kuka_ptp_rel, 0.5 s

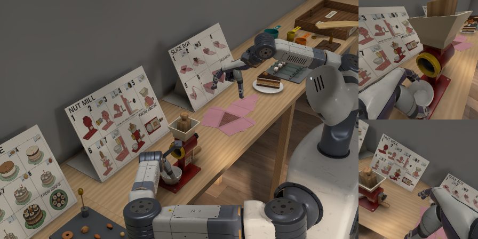R joints 114 73 -93 110 87 -72 43, 536 -325 1123, 0 17 -99, 100 -2 0, 96, tips 15 -11 123, 24 106 124, 6 105 125, -10 40 66, -22 39 60. L joints 80 28 -95 85 89 -33 33, 590 -39 896, -25 -44 -86, -86 51 0, 66, tips 15 -6 125, 24 -87 126, 6 -87 125, -10 -43 56, -22 -42 51. Torso joints 673. Base. Camera -162 987 1956, 48 -69 -55, -82 -58 1

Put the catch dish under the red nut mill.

R: PTP_REL {A1 0.02, A2 -0.04, A3 0.01, A4 0.02, A5 -0.02, A6 -0.03, A7 0.05}
L: PTP_REL {A1 0.29, A2 0.44, A3 0.43, A4 0.12, A5 0.68, A6 -0.56, A7 -0.60}
L: GRIP(74.2)
L: SET_thumb({thumb_x -2.1, thumb_y 36.6, thumb_z 3.8})
L: SET_index({index_x 2.0, index_y -21.5, index_z 0.9})
L: SET_middle({middle_x -0.1, middle_y -18.7, middle_z 1.9})
